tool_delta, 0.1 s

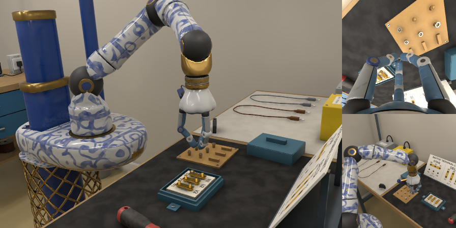R 55 336 788, 0 100 0, 100 0 -9, 7, tips 0 -11 146, 10 6 146, -10 6 146. Base. Camera 402, -2 31 95, 100 5 0

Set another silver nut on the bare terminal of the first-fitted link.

R456504499500499446493t500503499i496498498m504498498 B500500500
